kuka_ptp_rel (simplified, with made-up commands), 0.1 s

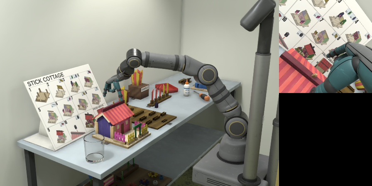R joints -20 27 23 57 -36 70 46, 540 262 170, 1 1 -100, 100 -5 1, 60, tips 12 -10 103, 13 89 104, 5 37 63. Torso joints 331. Base. Camera -380 1413 653, 53 -79 -30, -83 -56 0

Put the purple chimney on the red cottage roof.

PTP_REL {A1 -0.21, A2 0.67, A3 -0.16, A4 -2.47, A5 0.18, A6 1.85, A7 -0.19}
GRIP(49.2)
SET_thumb({thumb_x -0.1, thumb_y 8.0, thumb_z 0.0})
SET_index({index_x 0.0, index_y -7.0, index_z 0.0})
